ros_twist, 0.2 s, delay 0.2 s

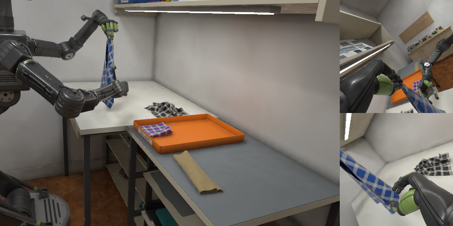R 496 -35 963, -25 92 -29, 97 26 0, 26, tips 15 26 124, 24 67 125, 6 67 125, -10 40 66, -21 40 59. L 507 81 1204, 9 -56 -82, -14 81 -57, 0, tips 15 -41 125, 23 -49 125, 8 -47 125, -10 -43 56, -22 -42 51. Base. Camera 93 -1503 1318, 43 85 -30, 90 -43 7

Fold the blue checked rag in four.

right_twist: {linear: {x: -0.045, y: 0.028, z: 0.006}, angular: {x: 0.00, y: 0.01, z: -0.14}}
right_gripper: {position: 0.026}
right_thumb: {thumb_x: 0.000, thumb_y: 0.000, thumb_z: 0.000}
right_index: {index_x: 0.000, index_y: 0.000, index_z: 0.000}
right_middle: {middle_x: 0.000, middle_y: 0.000, middle_z: 0.000}
right_ring: {ring_x: 0.000, ring_y: 0.000, ring_z: 0.000}
right_little: {little_x: 0.000, little_y: 0.000, little_z: 0.000}
left_twist: {linear: {x: 0.000, y: 0.000, z: 0.000}, angular: {x: 0.00, y: 0.00, z: 0.00}}
left_gripper: {position: 0.000}
left_thumb: {thumb_x: 0.000, thumb_y: 0.000, thumb_z: 0.000}
left_index: {index_x: 0.000, index_y: 0.000, index_z: 0.000}
left_middle: {middle_x: 0.000, middle_y: 0.000, middle_z: 0.000}
left_ring: {ring_x: 0.000, ring_y: 0.000, ring_z: 0.000}
left_little: {little_x: 0.000, little_y: 0.000, little_z: 0.000}
cmd_vel: {linear: {x: 0.000, y: 0.000}, angular: {z: 0.00}}
